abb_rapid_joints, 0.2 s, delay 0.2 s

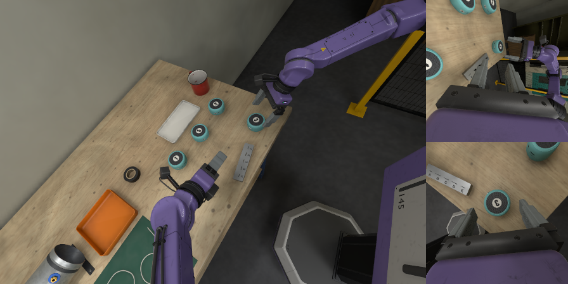R joints 127 84 41 124 71 57 -15, 478 -289 75, 38 30 -87, 62 -78 0, 94. L joints 120 22 39 91 40 -46 147, 531 -32 161, -4 -87 -49, -45 -42 79, 40. Torso joints 761. Camera 369 124 691, 33 -35 -88, -90 -40 -18
T_ROB_R: MoveAbsJ [126.9,83.8,41.1,123.6,71.1,56.6,-14.9], vmax, fine, tool0;
T_ROB_R: g_MoveTo 93.6;
T_ROB_L: MoveAbsJ [120.4,21.6,39.0,90.8,39.7,-46.4,147.1], vmax, fine, tool0;
T_ROB_L: g_MoveTo 40.3;
Set_torso [761.4];

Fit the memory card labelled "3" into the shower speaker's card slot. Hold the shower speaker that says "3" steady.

T_ROB_R: MoveAbsJ [134.3,91.9,45.6,127.2,70.3,72.6,-23.3], vmax, fine, tool0;
